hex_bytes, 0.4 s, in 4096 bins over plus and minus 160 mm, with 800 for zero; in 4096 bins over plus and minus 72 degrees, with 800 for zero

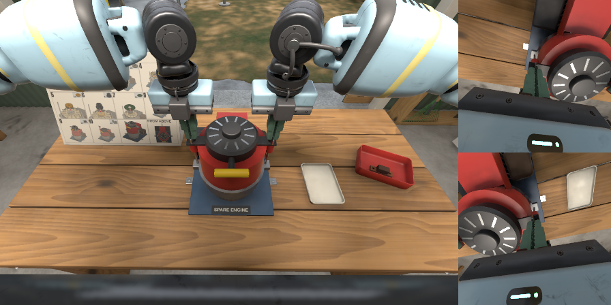R 99 326 311, 1 100 -1, 100 -1 -3, 3. L -87 325 313, 0 100 -1, 100 0 -3, 3. Base. Head 0 52. Camera 546, 0 79 62, 100 0 0

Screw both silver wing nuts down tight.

800800800801800804D558008008008017FF80AD56800800800800800
